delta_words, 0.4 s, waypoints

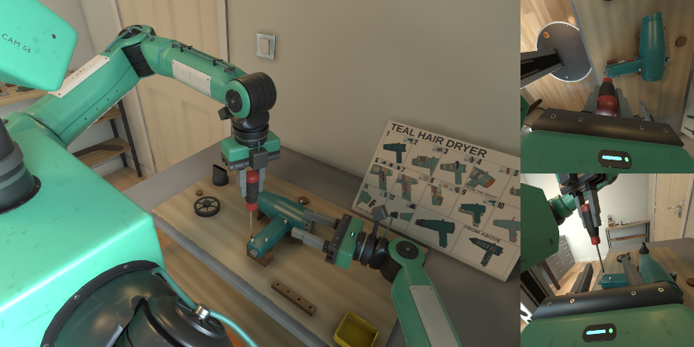R 104 475 472, -87 0 49, 49 1 87, 56. L -14 401 506, 0 100 -1, 89 1 45, 29. Base. Camera 651, 1 58 81, 100 -2 0

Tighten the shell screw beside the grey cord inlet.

R right 0 tipaway 0 L right 1 up 1 near 2 ccw 52 close 29 B500500500
